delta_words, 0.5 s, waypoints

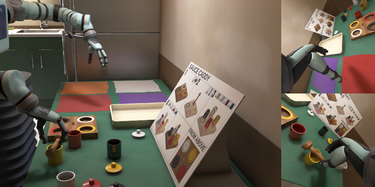R -253 398 822, 5 100 0, 100 -5 -3, 36, tips 12 15 105, 18 63 105, 4 64 105. L -198 281 1380, 0 100 0, -75 0 66, 81, tips 13 10 103, 18 -89 104, 3 -89 105. Base. Camera 483, 0 29 96, 100 -1 0

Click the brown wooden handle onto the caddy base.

R right 1 down 20 open 1t500500500i500500500m500500500 L right 0t500500500 B500500500
